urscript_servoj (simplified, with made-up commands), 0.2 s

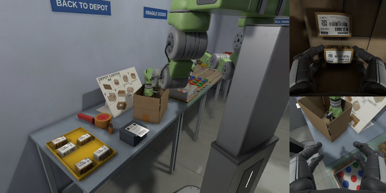R joints 26 20 62 13 98 -140 42, 580 -260 225, 6 71 -70, 100 -9 0, 80, tips 19 -48 147, 18 48 147, -18 48 147, -18 -48 146. L joints -19 29 30 25 31 -101 1, 598 23 31, 0 0 -100, -66 76 0, 70, tips 18 44 147, 18 -41 146, -18 -41 147, -18 44 146. Torso joints 770. Base. Camera -355 609 614, 79 -46 -41, -49 -87 3
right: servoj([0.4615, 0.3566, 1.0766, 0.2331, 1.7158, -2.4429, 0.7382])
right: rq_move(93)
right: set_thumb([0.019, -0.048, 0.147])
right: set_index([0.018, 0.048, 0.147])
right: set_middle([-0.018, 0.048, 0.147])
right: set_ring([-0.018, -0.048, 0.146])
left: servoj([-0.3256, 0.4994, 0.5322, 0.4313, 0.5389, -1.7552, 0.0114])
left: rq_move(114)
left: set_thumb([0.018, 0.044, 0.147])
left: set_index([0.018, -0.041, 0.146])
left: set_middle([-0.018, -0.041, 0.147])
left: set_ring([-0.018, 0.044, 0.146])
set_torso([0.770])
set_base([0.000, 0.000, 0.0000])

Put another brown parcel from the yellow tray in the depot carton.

right: servoj([0.4613, 0.3577, 1.0754, 0.2332, 1.7153, -2.4424, 0.7379])
right: set_thumb([0.018, -0.048, 0.147])
right: set_ring([-0.018, -0.048, 0.147])
left: servoj([-0.3254, 0.4958, 0.5359, 0.4324, 0.5398, -1.7574, 0.0121])
left: rq_move(110)
left: set_thumb([0.018, 0.045, 0.146])
left: set_index([0.018, -0.042, 0.146])
left: set_middle([-0.018, -0.042, 0.147])
left: set_ring([-0.018, 0.045, 0.146])
set_base([0.000, 0.000, 0.0001])
